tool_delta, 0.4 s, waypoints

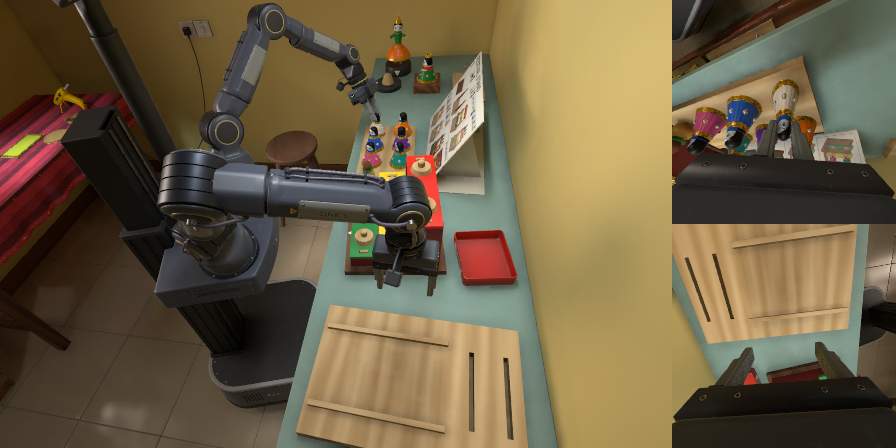R 58 648 435, 0 100 1, -97 0 25, 86. L 52 772 1260, 38 88 -30, 61 0 79, 19. Base. Camera 1670, -9 72 69, 99 12 0

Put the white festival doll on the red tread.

R500500500 L456496466500500501496 B500500500
